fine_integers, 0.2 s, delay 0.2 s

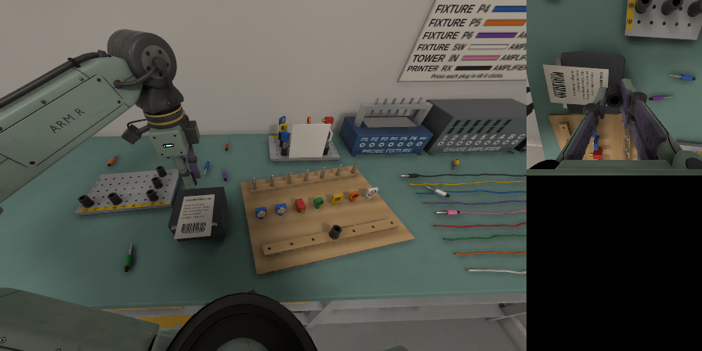R 589 70 131, -1 -1 -100, 100 -8 -1, 19. Base. Camera 235 -20 452, 69 -18 -70, -25 -97 0
58891,6959,13093,23097,21292,-159,1898,0,0,0

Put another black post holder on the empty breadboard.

64858,15947,12814,23204,21134,-5,18,-18,2,0
